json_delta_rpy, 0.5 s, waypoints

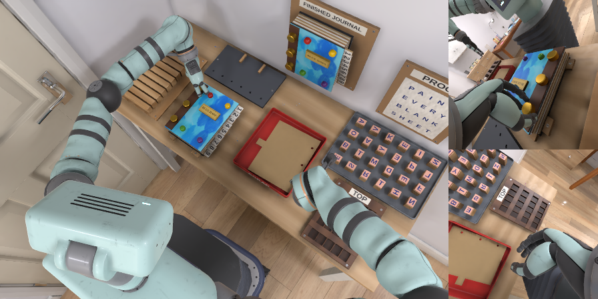R 394 -161 162, 29 64 -71, -28 -65 -71, 20, tips 13 23 104, 20 56 105, 5 56 105. L 550 275 59, -1 0 -100, 49 87 0, 24, tips 17 -20 104, 20 -58 104, -1 -56 104. Base. Camera 163 -223 1029, 24 29 -92, 54 -83 -12

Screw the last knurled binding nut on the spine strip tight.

{"right": {"position": {"x": -0.4, "y": 0.4, "z": 0.2}, "rotation": {"roll": 0.1, "pitch": -0.1, "yaw": 0.4}, "thumb": {"thumb_x": 0.0, "thumb_y": -0.8, "thumb_z": -0.1}, "index": {"index_x": 0.9, "index_y": 0.4, "index_z": -0.1}, "middle": {"middle_x": 0.0, "middle_y": 0.5, "middle_z": -0.2}}, "left": {"position": {"x": -1.1, "y": 1.7, "z": 2.0}, "rotation": {"roll": -0.2, "pitch": -0.2, "yaw": 45.0}, "grip": 0.32, "thumb": {"thumb_x": -3.2, "thumb_y": -0.1, "thumb_z": 0.2}, "index": {"index_x": 0.0, "index_y": -1.5, "index_z": 0.2}, "middle": {"middle_x": 4.4, "middle_y": -2.5, "middle_z": 1.2}}, "base": {"forward": -0.1, "left": 0.1, "turn_left": 0.0}}
